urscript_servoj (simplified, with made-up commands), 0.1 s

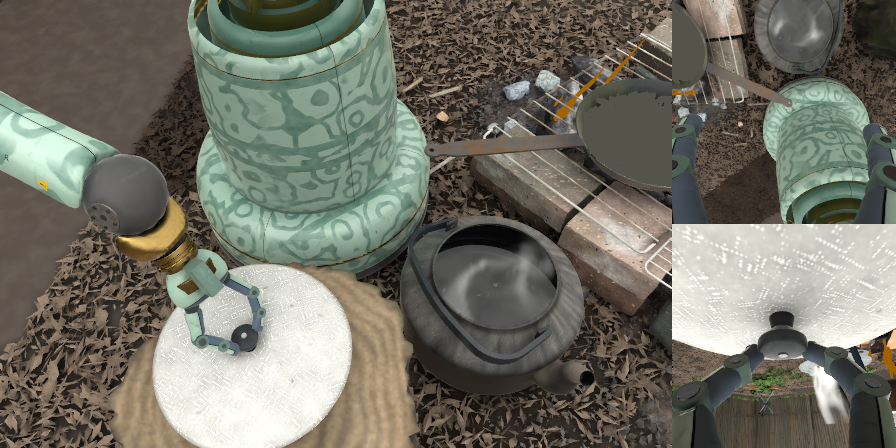R joints 64 80 -69 116 53 -37 -60, 464 -278 488, 54 19 -82, -32 95 0, 19, tips 0 -16 96, 0 14 96. L joints 97 54 -54 128 -82 114 -18, 384 166 672, 0 0 -100, 0 -100 0, 83, tips 0 50 96, 0 -49 97. Torso joints 13. Camera 717 -276 977, -53 23 -82, 50 86 -8
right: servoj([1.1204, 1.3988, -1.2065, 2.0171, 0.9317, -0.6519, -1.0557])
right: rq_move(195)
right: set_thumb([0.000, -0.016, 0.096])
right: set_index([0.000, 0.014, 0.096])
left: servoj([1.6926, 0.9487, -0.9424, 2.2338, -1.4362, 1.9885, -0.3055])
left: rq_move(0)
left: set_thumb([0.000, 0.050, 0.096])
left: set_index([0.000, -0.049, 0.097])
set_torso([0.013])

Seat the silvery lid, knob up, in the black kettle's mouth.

right: servoj([1.1262, 1.4070, -1.2020, 2.0257, 0.9446, -0.6582, -1.0619])
right: rq_move(241)
right: set_thumb([0.000, -0.002, 0.091])
right: set_index([0.000, -0.005, 0.087])
